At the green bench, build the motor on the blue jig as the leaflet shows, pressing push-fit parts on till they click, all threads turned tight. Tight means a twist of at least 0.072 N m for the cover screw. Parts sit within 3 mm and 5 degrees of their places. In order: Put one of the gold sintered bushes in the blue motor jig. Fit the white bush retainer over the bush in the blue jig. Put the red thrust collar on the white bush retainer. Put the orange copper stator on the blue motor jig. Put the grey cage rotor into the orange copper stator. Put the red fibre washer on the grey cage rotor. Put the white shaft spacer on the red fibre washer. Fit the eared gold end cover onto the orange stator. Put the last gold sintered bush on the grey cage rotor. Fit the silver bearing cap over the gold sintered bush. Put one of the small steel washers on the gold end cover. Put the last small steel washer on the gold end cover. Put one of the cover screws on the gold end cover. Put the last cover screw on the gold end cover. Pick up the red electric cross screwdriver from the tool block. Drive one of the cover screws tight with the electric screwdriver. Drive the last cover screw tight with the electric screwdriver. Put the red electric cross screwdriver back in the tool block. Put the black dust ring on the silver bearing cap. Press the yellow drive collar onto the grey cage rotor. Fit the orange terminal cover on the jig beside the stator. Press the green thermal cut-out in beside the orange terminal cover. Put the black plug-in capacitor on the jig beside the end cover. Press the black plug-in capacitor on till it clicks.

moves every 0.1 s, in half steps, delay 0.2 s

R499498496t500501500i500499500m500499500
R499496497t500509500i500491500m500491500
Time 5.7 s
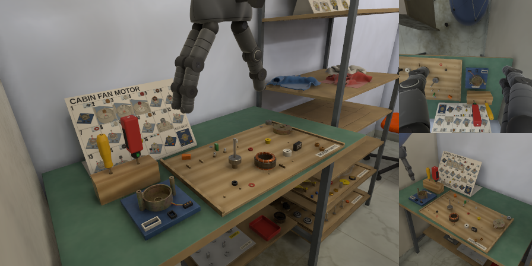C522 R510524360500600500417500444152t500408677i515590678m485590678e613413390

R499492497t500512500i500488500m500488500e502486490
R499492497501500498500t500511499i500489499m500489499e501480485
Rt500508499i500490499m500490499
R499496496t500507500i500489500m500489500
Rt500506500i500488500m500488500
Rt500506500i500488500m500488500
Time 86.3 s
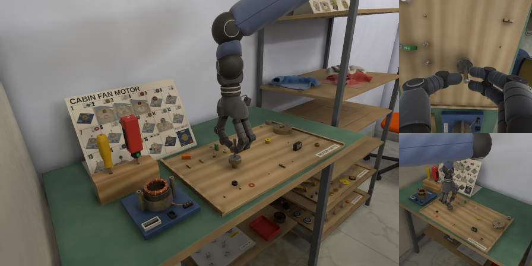C522 R522589428502600497559497419009t500483658i515514660m485514660e616451435

Rt500504500i500495500m500495500
Rt500504500i500495500m500495500
Rt500501500i500499500
Rt500500499i500498498m500500499
Rt500502498i500497497m500499498
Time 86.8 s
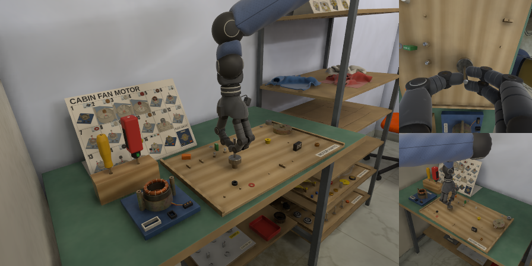C522 R522589428502600497559497419000t500487659i515510661m485507660e616451435

Rt500504497i500496497m500499498
hold
Rt500504498i500495498m500498500
Rm500498500
hold
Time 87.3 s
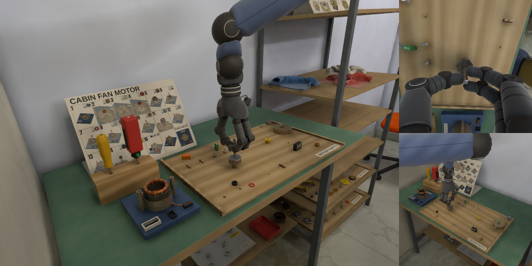C522 R522589428502600497559497419000t500487658i515510660m485506658e616451435

R499494497t500504498i500494498
R499484497i500494497
R499468496
R496450494
R491434490501500498500
R472426477e477458498
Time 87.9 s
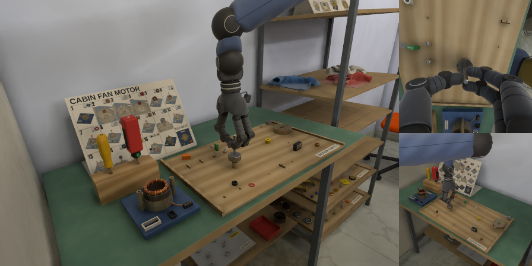C522 R522585428502600497559497419000t500487658i515510661m485505658e617450435

R452426461
R434436448
R420446439
R414460432e415488488
R409468428e406482483
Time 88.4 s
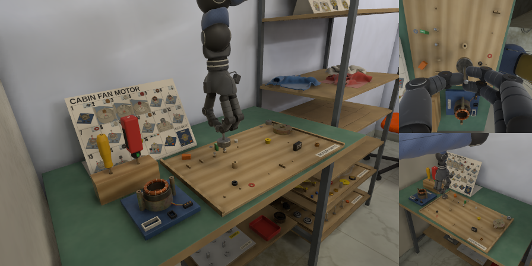C522 R508566417502600498559497419000t500487658i515510661m485505658e605439434

R411474429e398464476
R411476429e398466471
R409476428e401480468
R412482427e405500468
R414490432e414508468
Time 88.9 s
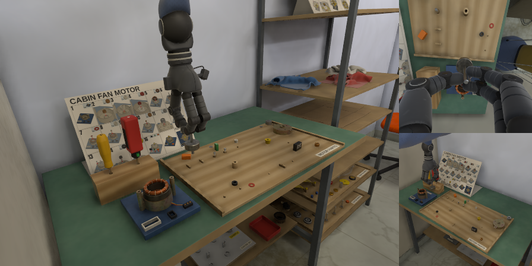C522 R484560399503600498559496419000t500487658i515510661m485505658e578432427

R421500437e418516468
R434516446e428524469
R452528461e450530480
R474534478e472532490
R491528490e485522495
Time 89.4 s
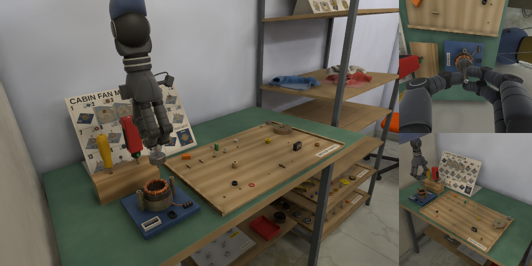C522 R465563384503600497559496419000t500487658i515510661m485505658e558436419

R501518496
R501502498
hold
hold
R499506497
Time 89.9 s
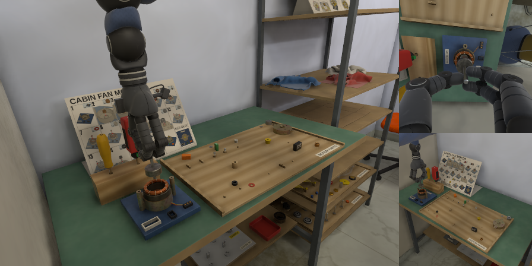C522 R464567384502600497559496419000t500487658i515510661m485505658e556438418

R499516497499502502500i500493496m500499500
R501524496
R501526496499500502500
R501524496
R501520498499500502500
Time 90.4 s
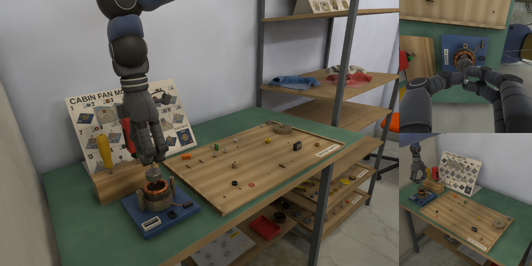C522 R464573383501600497558496419000t500487658i515510661m485504658e556442419

R499516497
R499510497
R499504496
hold
hold
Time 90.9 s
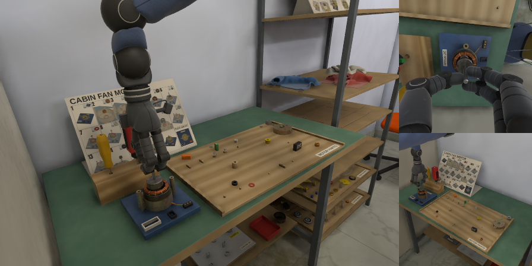C522 R464577384501600496558497419000t500487658i515510661m485504658e556446419

hold
R501498498
R501502498
R499506496
R499504496
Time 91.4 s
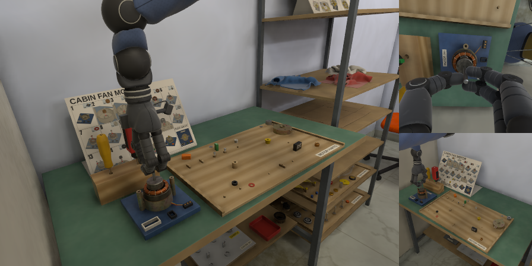C522 R464578384500600496558497419000t500487658i515510661m485504658e556446419

R499504497
R501502498
R501502496
R501502498
R499504497
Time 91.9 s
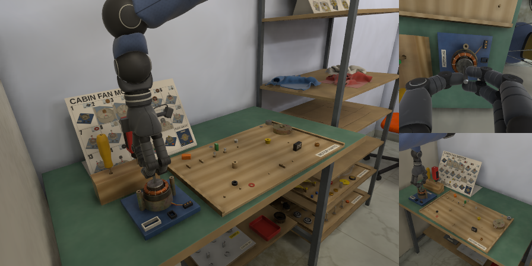C522 R464580383500600496558497419000t500487658i515510661m485504658e556447419

R499502497
R499502496
R501502498
R501504498
R501502498
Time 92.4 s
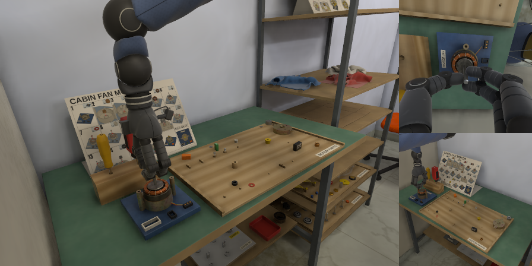C522 R464581383500600496558497419000t500487658i515510661m485504658e556448419

R499502496
R499502497
hold
hold
hold
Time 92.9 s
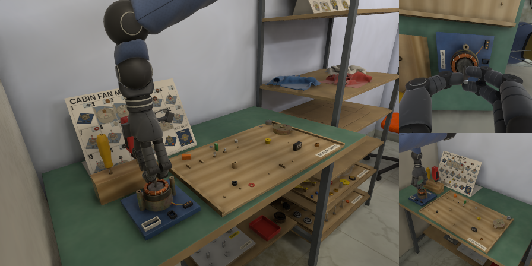C522 R464583384500600496558497419000t500487658i515510661m485504658e556449419

R499500496
R499502496
R499502497
R499502497
hold
hold
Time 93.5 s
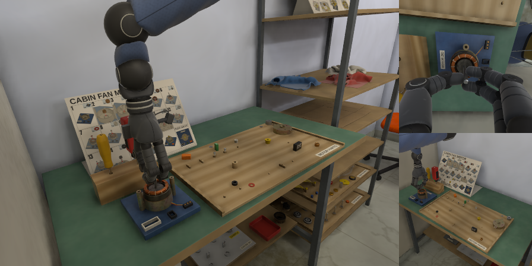C522 R464584384500600496558497419000t500487658i515510661m485504658e556450419

hold
Rt500503499i500494497
Rt500501500i500498499
Rt500499500i500501500m500501500
R501498498t500498500i500502500m500503500
Rt500496500i500504500m500504500
Rt500495499i500505499m500505500
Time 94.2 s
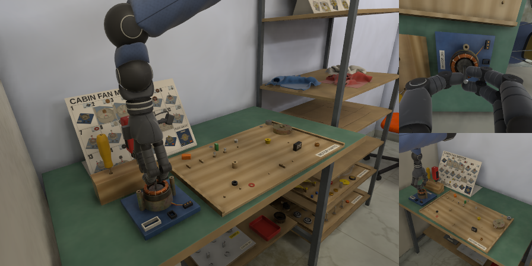C522 R464584384500600496558497419000t500486659i515511661m485505658e556450419

Rt500495499i500507499m500510501
Rt500498500i500505500m500509502
Ri500503500m500507502
hold
Rm500502500
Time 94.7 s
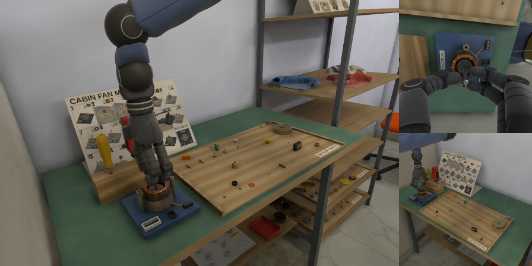C522 R464584384500600496558497419013t500481658i515518660m485516660e556450419

hold
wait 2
R499482497
R499464497
R501446498
R509438499t500498500i500501500m500502500e511460504
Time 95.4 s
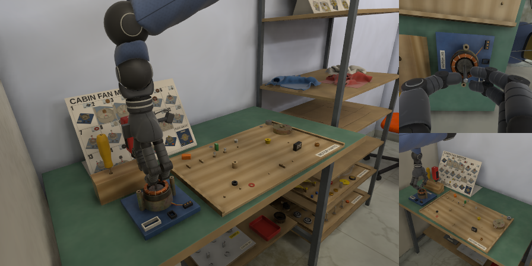C522 R464581384500600496558497419014t500481659i515518660m485517660e556448419

R535442504e533458514
R565458513502500501500i500501500
R590486522
R602510524501500498500
R604524523e581508530
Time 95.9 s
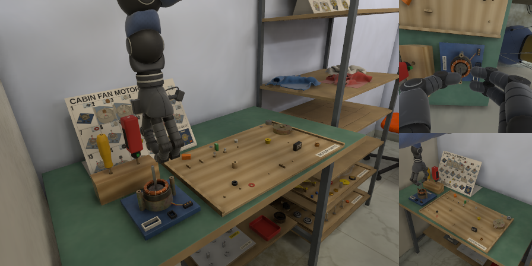C522 R477569387499600498558498419017t500479659i515519660m485519660e569439425

R602530523501500498500
R601532522
R602532523503500499500
R602532524e591514520
R598534523e590518516
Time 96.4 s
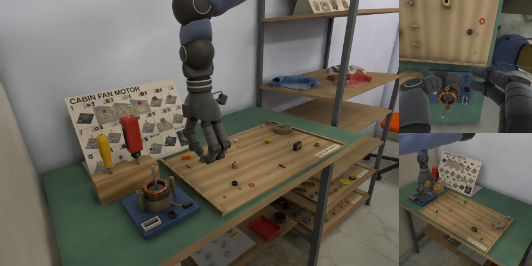C522 R504578394500600499558499419017t500479659i515519660m485519660e593443432

R591540520502500501500e583522511
R581548517e576530509
R561544514
R544548508501500498500
R524540505
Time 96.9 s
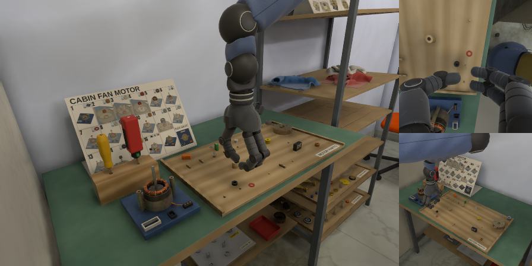C522 R527589400499600500558500419018t500479659i515519660m485519660e613448435

R508530501
R503516497
R501504496
hold
hold
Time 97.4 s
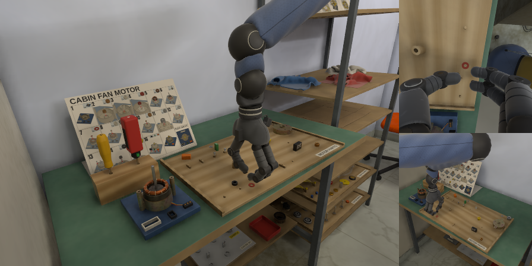C522 R531597401500600500558500419018t500479659i515519660m485519660e615453435

R501508498
R500518500
R500526500
R501530498
R501530498e498520499
R499526497e498516499
